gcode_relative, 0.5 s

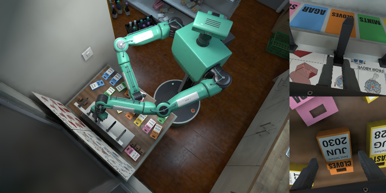R 590 8 51, 24 8 -97, -33 95 0, 76. L 862 6 260, 47 16 -87, -31 95 0, 17. Base. Camera 745 407 1441, -20 -30 -93, -85 53 1

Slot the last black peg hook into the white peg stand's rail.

T1 G91 G1 X-0.3 Y-0.3 Z-15.5
T2 G91 G1 X0.2 Y0.2 Z-8.7 A0.0 B0.0 C0.0 S0.0
